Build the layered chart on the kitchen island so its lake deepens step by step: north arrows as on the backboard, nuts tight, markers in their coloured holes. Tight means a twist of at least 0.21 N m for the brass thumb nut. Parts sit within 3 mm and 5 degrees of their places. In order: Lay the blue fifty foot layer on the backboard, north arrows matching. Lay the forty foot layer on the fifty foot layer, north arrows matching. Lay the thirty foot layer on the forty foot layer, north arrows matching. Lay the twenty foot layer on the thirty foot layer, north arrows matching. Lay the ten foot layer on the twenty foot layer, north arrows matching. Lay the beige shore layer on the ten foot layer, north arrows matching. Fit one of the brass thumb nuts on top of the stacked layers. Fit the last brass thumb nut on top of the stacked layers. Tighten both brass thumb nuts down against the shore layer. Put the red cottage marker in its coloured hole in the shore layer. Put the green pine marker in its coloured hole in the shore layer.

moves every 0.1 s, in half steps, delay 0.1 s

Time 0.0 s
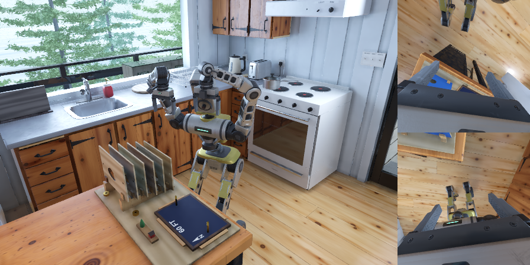C525 R446640608500600500413500549110e426613672 L503630579500600500587500451110e561610603

hold
R500496500 L500496500
R500488500e500488500 L500488500e500488500
R500476500e498474501 L500478500e500474500
R500466500e498464501 L500466500e502462499
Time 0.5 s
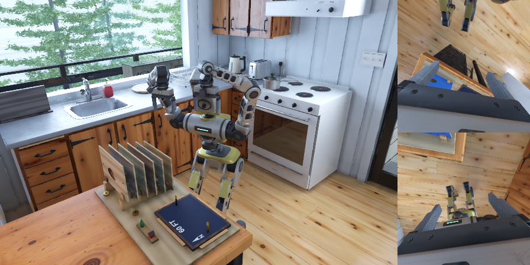C525 R446638608500600500413500549110e426612671 L503628579500600500587500451110e561609603

R500456500e500458500 L500456500e499458498
R500448500e503456498 L500448500e494456502
R500450500e503458498 L500450500e491456509
R500456500e502460499 L500456500e496458508
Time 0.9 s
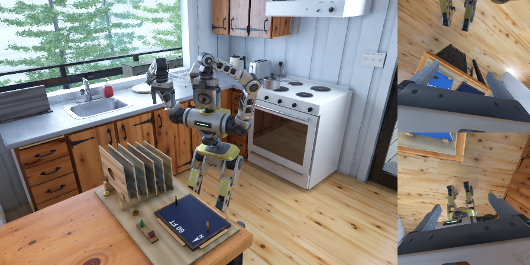C525 R446627608500600500413500549110e427603671 L503618579500600500587500451110e561601603

R500460500e500460500 L500460500e499458506
R500464500e498460501 L500462500e504460495
R500462500e498460501 L500460500e503460493
R500460500e500458500 L500460500e500460497
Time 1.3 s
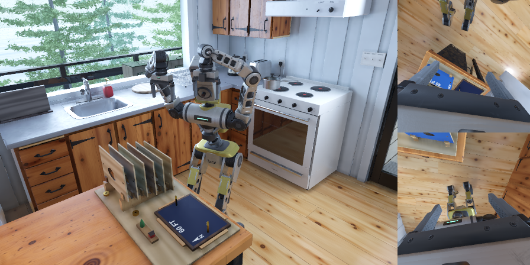C525 R446619608500600500413500549110e427594671 L503609579500600500587500451110e560591604

R500458500e500460500 L500460500e500458503
R500460500e500460500 L500460500e500458503
R500460500e500460500 L500460500e502460499
R500460500e500460500 L500460500e500460500
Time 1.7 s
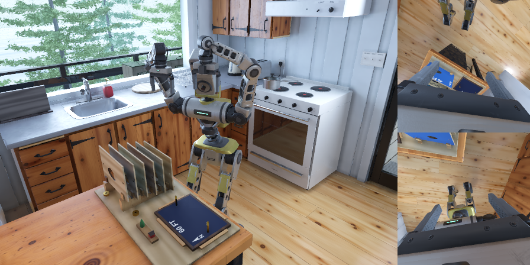C525 R446609608500600500413500549110e427585671 L503600579500600500587500451110e560582604

R500460500e500460500 L500460500e500460503
R500460500e500460500 L500458500e500460503
R500460500e500460500 L500460500e502460496
R500464500e498460501 L500464500e506462491
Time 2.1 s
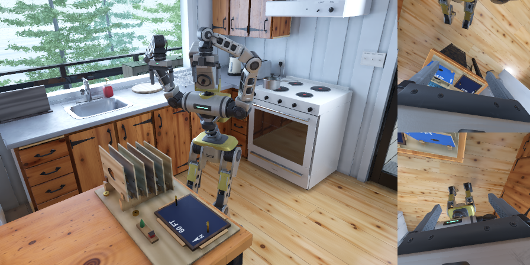C525 R446600608500600500413500549110e427577671 L503591579500600500587500451110e560573604

R500474500e496460505 L500474500e510462493
R500484500e498474504 L500484500e506474498
hold
hold
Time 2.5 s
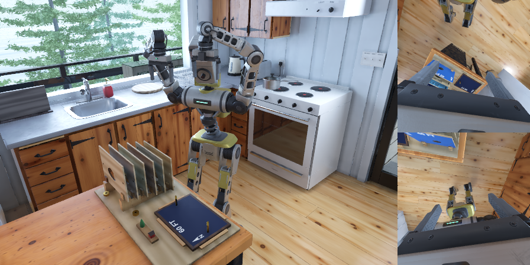C525 R446596608500600500413500549110e426569672 L503586579500600500587500451110e561566603

hold
B500500504
B500500512
B501500522
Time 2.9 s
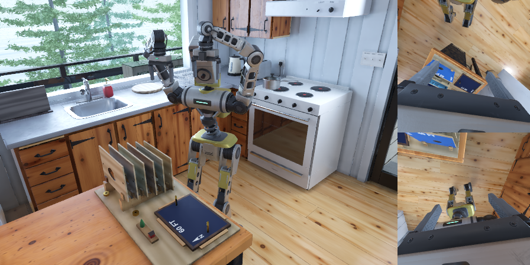C525 R446595608500600500412500548110e426569671 L504586579500600500588500452110e562566603

L502500499 B501500532
R500500497 B501500541
B502500549
B502500557
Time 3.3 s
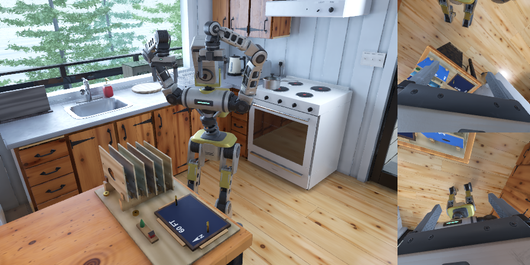C525 R453595601500600500408500538110e426569663 L513586578500600500592500462110e567566608

L502500499 B502500564
B502500569
B502500573
R502500499 B503500577
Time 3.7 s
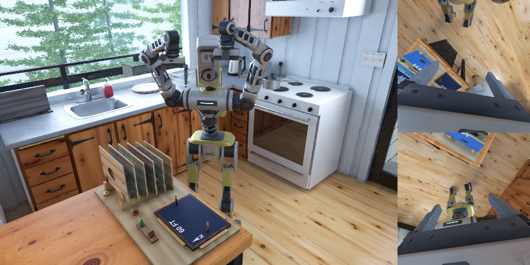C525 R466595589500600500402500519110e427569646 L529586579500600500598500481110e576566619

B503500579
B503501580
B502501579
B502500577
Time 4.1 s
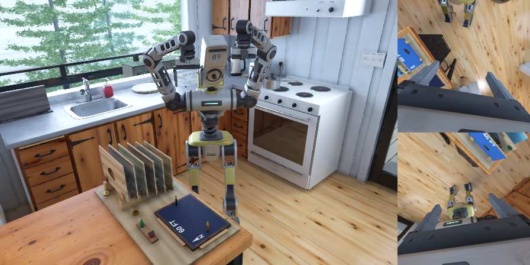C525 R485596579500600500400500495110e433569625 L549586585500600500600500505110e585566634

B502500574
B502500569
B502500564
B502500557
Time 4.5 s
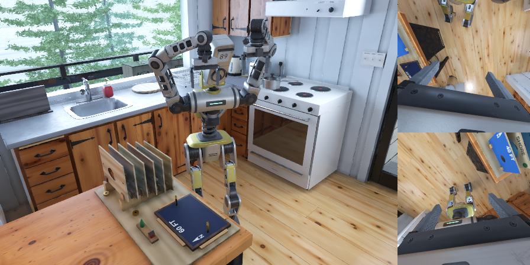C525 R504596575500600500404500473110e444569608 L565586595500600500596500527110e589566651

R498500501 B502500550
B502500541
B501500533
L499500498 B500500523
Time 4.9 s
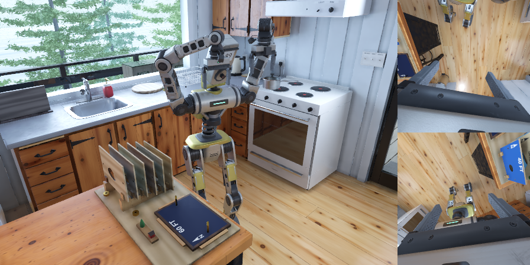C525 R516596574500600500409500460110e453569598 L574586602500600500592500540110e590566663

R497498500 B500500513
B502500504
B507500501
B516500501
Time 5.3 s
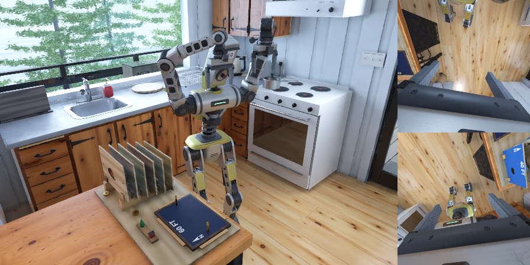C525 R519595574500600500410500457110e456569595 L576586604500600500590500543110e590566666

R502502499 B527500503
B536500504
B544500504
L500500497 B551500505
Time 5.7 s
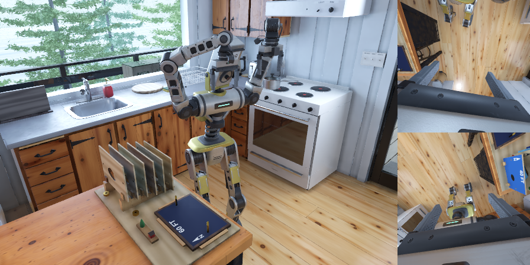C525 R525595563500600500410500456110e461569585 L582586593500600500590500544110e594566657

B557501506
B562501507
B566500507
B568500507
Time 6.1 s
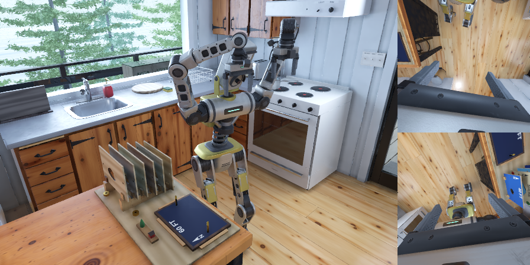C525 R539595540500600500411500454110e473569562 L595586571500600500589500546110e605566636

B568500507
B567501507
B565501507
B561500506
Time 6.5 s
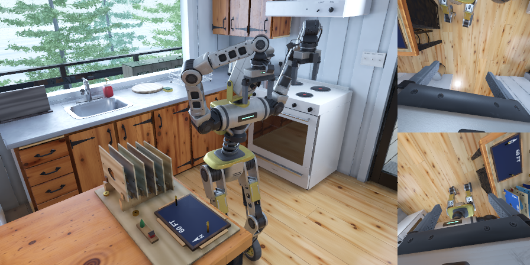C525 R555595514500600500412500452110e488569534 L610586546500600500588500548110e619566611

B556500506
B550500505
B543500504
B535500504
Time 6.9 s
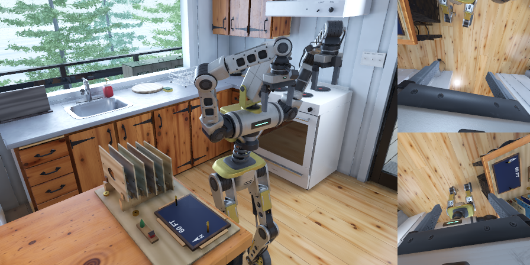C525 R568596493500600500413500451110e502569511 L622586526500600500587500549110e631566591

B526500503
B516500502
B507500500
B501500497
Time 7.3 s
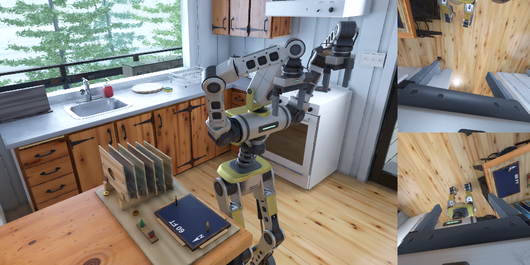C525 R573596484500600500413500450110e508569500 L628586518500600500587500550110e637566581

B500500490
B502500483
B504500475
B505500468
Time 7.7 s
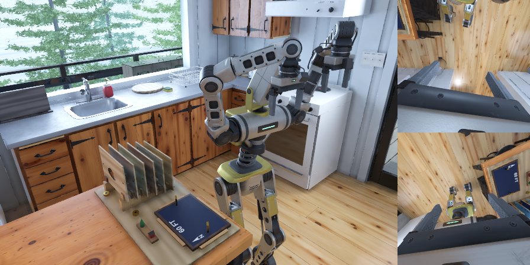C525 R570595484500600500412500453110e507569501 L626586516500600500588500547110e637566578

R499500498 B505500461
L497500500 B506500455
B507500449
R499500498 B508500443
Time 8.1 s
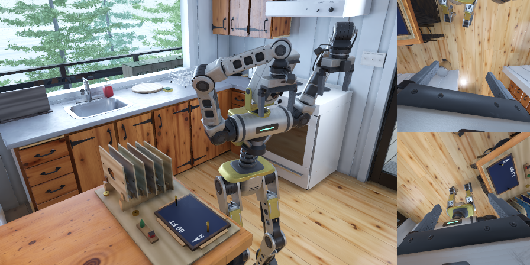C525 R561595481500600500406500465110e500569506 L620586505500600500594500535110e639566567

B508499437
R498500501 B508499433
B509499429
B509500425
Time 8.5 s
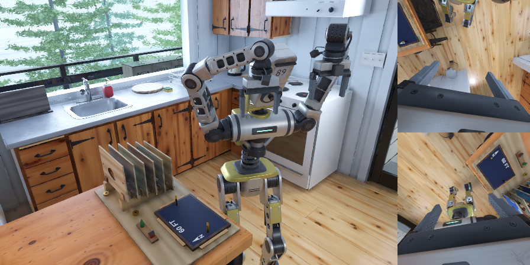C525 R544595479500600500401500484110e491569515 L607586491500600500599500516110e639566549

B510500422
B510499420
B510499418
B510499417
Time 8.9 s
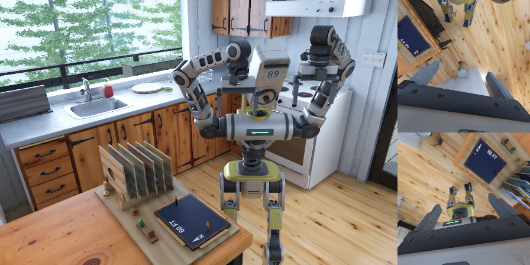C525 R525595481500600500400500508110e482569528 L589586478500600500600500492110e633566527

B511499417
L500500500 B511499418
B510500419
B510500420
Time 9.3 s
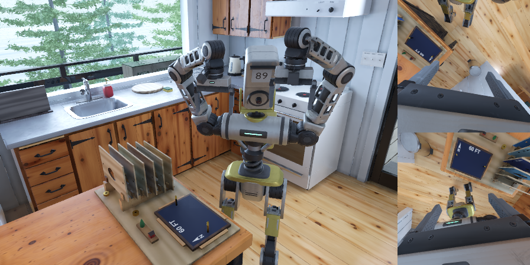C525 R506595488500600500405500533110e476569545 L567586469500600500595500467110e622566505

B510499422
B509499425
B509499429
B509499434
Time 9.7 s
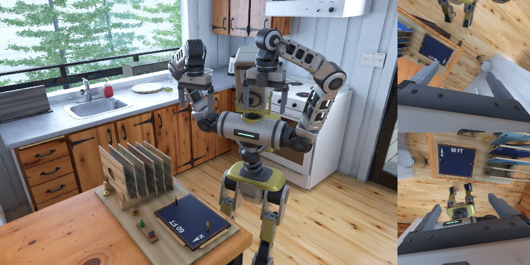C525 R490596499500600500416500554110e474569561 L545586466500600500584500446110e607566488

B508500439
B507500444
B506500449
B505500455
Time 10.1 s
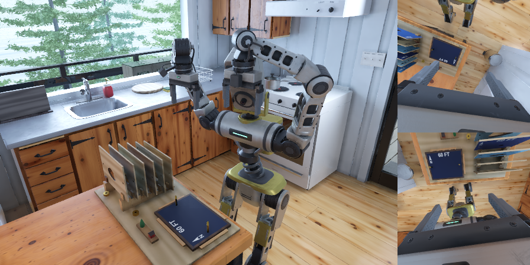C525 R480595509500600500427500568110e476569574 L528586467500600500573500432110e592566477

B505500462
L502500499 B504500469
L502500499 B503500477
R502500499 B502500484
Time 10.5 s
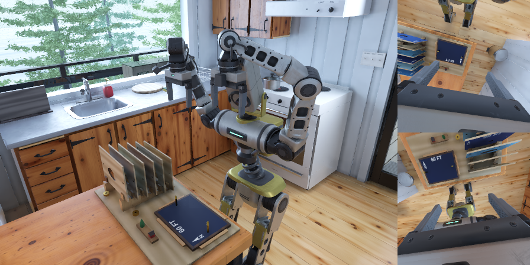C525 R475595517500600500435500576110e478569582 L518586469500600500565500424110e582566472

L503500500 B501500491
L502500499
hold
hold
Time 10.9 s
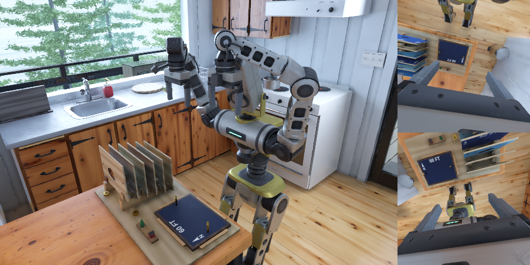C525 R474595518500600500437500577110e479569584 L516586470500600500563500423110e579566471

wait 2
L499502498
L494504495500502503500
L485508489497506507500
L477512484496508508500
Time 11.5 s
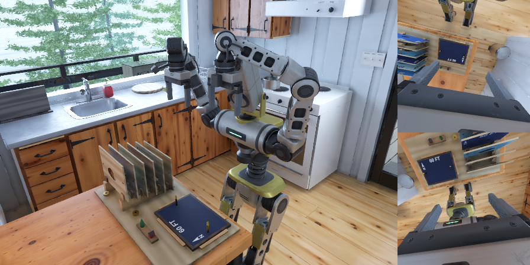C525 R474595518500600500437500577110e479569584 L515587469498600499562500422110e579566470

L470516477495510511500
L462520473493514515500
L454524469491518518500
L446524465489520522500
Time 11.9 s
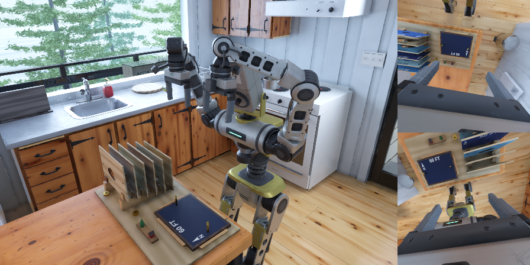C525 R474595518500600500437500577110e479569584 L508591464489599495555502416110e579568467

L441526461487524524500
L434526458484528526500
L429524457479530529500
L425518459477534533500
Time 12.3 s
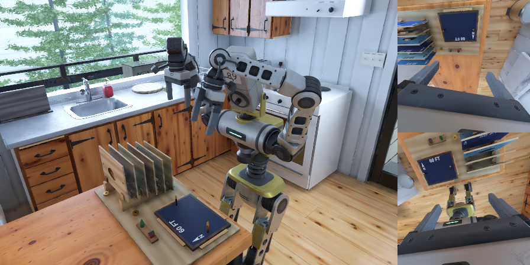C525 R474595518500600500437500577110e479569584 L494596455469595489537501407110e578571460

L422514462474538536500e500532451
L420508466469542539500
L421500470466544543500
L425490479463546545500
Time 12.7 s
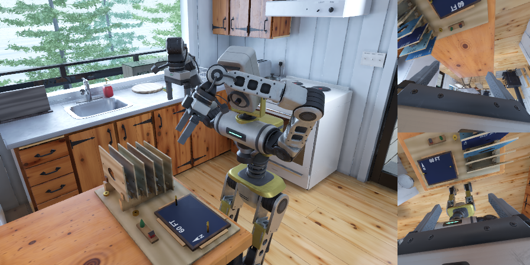C525 R474595518500600500437500577110e479569584 L477599447441579484509487401110e578577450

L431480492457548547500e506542452
L438470502454548549500e507546454
L449462514452548553500e509546457
L464454525448548555500e513548459
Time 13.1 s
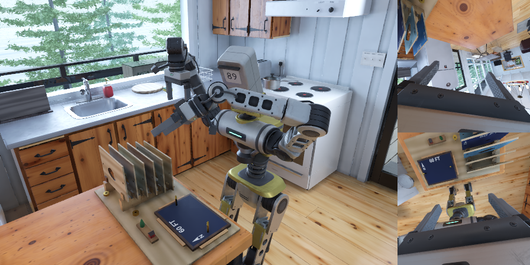C525 R474596518500600500437500577110e479569584 L462594446413548490485454412110e579586440

L480446534446546559500e514552461
L495444531446540562500e513556462
L506448515447532564500e511560463
L513460491447524564500e509564464
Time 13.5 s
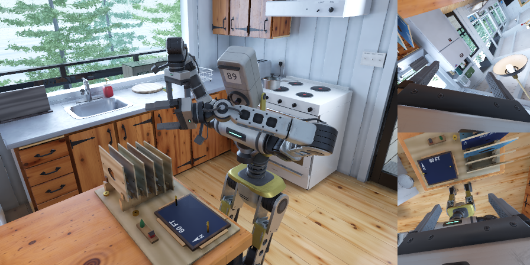C525 R474595518500600500437500577110e479569584 L459583452401504509491418444110e581597432

L518476463449516560500e509570467
L523498450450508554500e508572470
L529522448448504548500e512574475
L536542453445502543500e516568481
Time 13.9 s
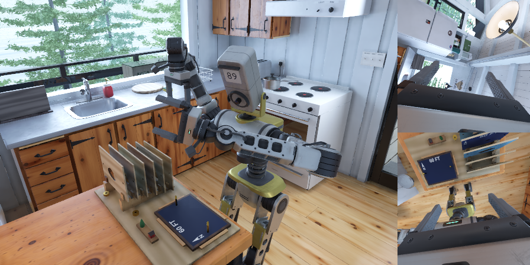C525 R474595518500600500437500577110e479569584 L463579444408469525526406479110e583611425

L541564464445504536500e520564486
L544578476447506529500e520558491
L545592484447506522500e523556494
L546600490448508517500e522550497
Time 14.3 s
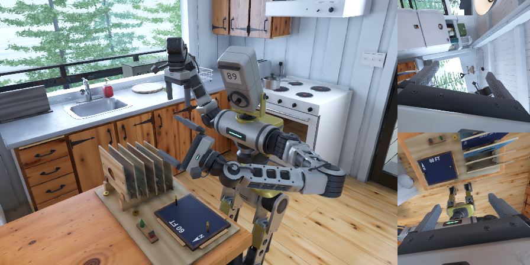C525 R474596518500600500437500577110e479569584 L472594437418461543549414516110e588625422

L548608496450510513500e527542501
L549610500454512508500e524538500
L550608502458514503500e524530503
L550604502463514499500e522524507
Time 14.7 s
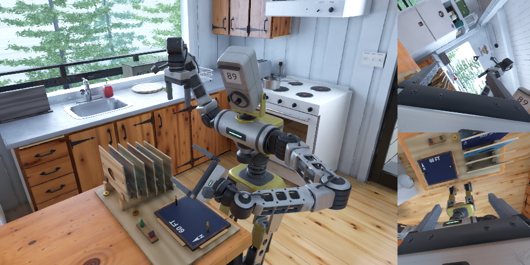C525 R474595518500600500437500577110e479569584 L483618436425474561558429541110e593635421

L548598503469514497500e518524505
L547588501473514497500e515518504
L543576502476512497500e515512504
L537562501481512497500e509512503
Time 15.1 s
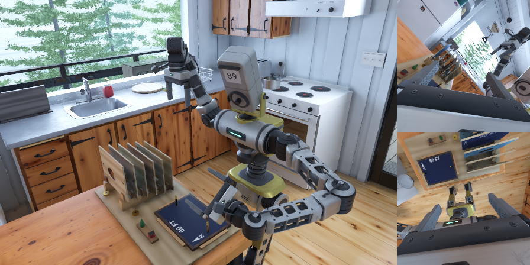C525 R474595518500600500437500577110e479569584 L494639436431490572561439550110e598640423

L530550501487510495500e509508503
L523536501489506495500e509506503
L514520500493504497500
L506508501
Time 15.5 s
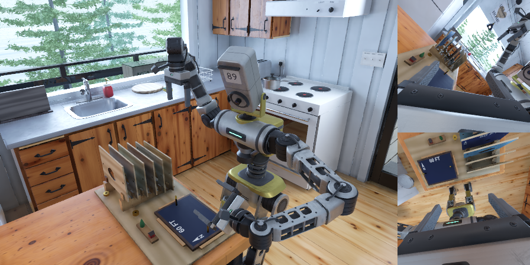C525 R474595518500600500437500577110e479569584 L500649436436500577563443552110e601642423

hold
hold
L500500500
hold
R498508480499500498500e485504486
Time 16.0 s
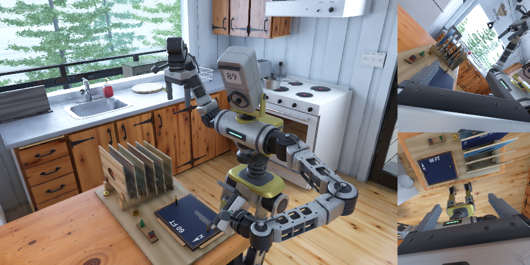C525 R474595518500600500437500577110e479569584 L500649436436500577563443552110e601643423

R496518452496500498500e476510466
R492530422492500496500
R491538404489500495500
R492542394489500495500
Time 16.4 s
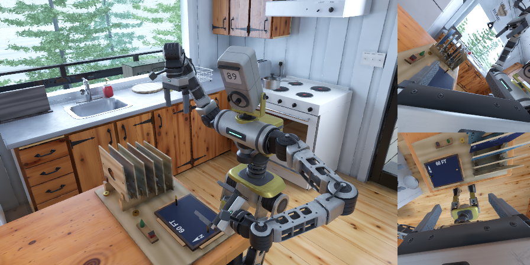C525 R473600506502600496437505577110e475571577 L500649436436500577563443552110e601642423

R491542392489500495500e496518420
R490538405489500495500e498518428
R493530424492500496500
R495518455
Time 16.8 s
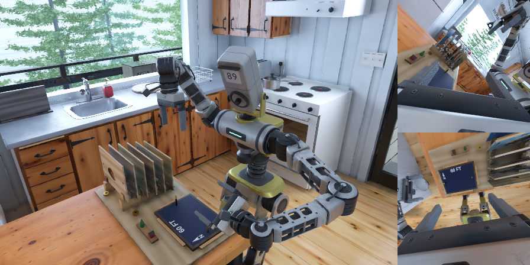C525 R471609484506599489437512577110e473575561 L500649436436500577563443552110e601642423

R497506482
R500500497498500501500
hold
hold
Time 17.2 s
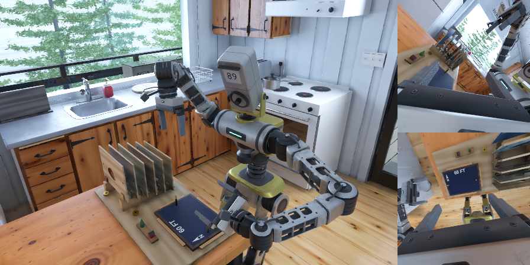C525 R471610480507599488437514576110e473577555 L500649436436500577563443552110e601642423

hold
hold
L473504524495500506460
L442506550488500514460
L422510569484500519460
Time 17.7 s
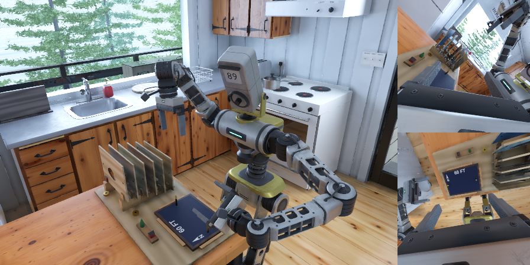C525 R471610480506599488437514576110e473577556 L496650440436500577565446554087e600643423

L413510578483500521460
L411512582482500523500
L409512583482500523500e420518497
L406512582482500523500e412518503
